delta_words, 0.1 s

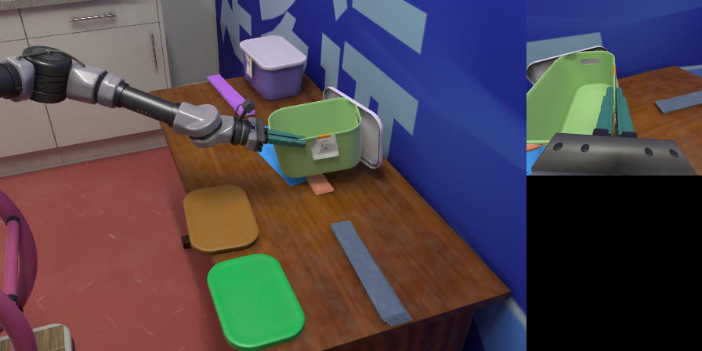R 88 725 1132, 97 24 8, 3 19 -98, 4. Camera 1626, 0 59 81, 100 1 0

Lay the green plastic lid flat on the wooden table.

R left 20 down 1 near 14 tipright 1 close 4
